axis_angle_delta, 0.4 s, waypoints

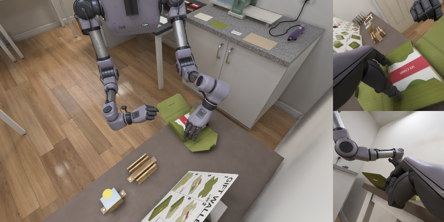R 468 52 24, -12 90 -43, 21 44 87, 0, tips 21 44 81, 20 46 124, 5 43 74, -11 40 66, -27 38 60. L 609 206 36, -1 1 -100, -49 87 1, 78, tips 15 -1 126, 24 -91 128, 5 -98 126, -16 -101 122, -39 -98 105. Base. Camera 1062 3 765, -62 10 -78, 18 98 -2

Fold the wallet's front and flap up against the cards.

right position: 1.9 1.0 3.9; rotation: -0.92 -0.18 0.34 3.7; thumb: 0.0 0.0 0.0; index: 0.0 0.1 0.1; middle: 0.0 0.0 0.0; ring: 0.0 0.0 0.0; little: 0.0 0.0 0.0
left position: -0.1 0.0 -0.2; rotation: 0.90 0.43 0.01 0.3; gripper: 7.7; thumb: 0.0 -0.1 0.0; index: 0.1 -0.3 -0.2; middle: 0.0 -0.1 -0.1; ring: 0.0 0.0 0.0; little: 0.0 0.0 0.0
base: 0.0 0.0 0.0
